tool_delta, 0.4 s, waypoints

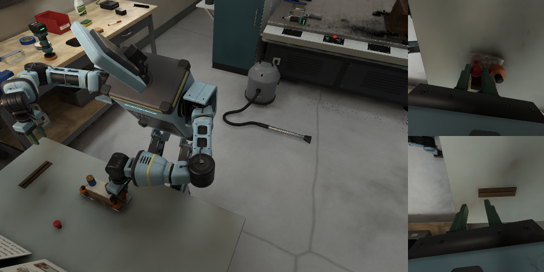R -721 821 797, 0 100 1, -23 1 -97, 37. L -333 947 596, -13 99 4, -40 -1 -92, 24. Base. Camera 994, 1 71 71, 100 -1 0

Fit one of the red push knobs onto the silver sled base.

R518521484500500499500 L496501475500500500510 B500500500
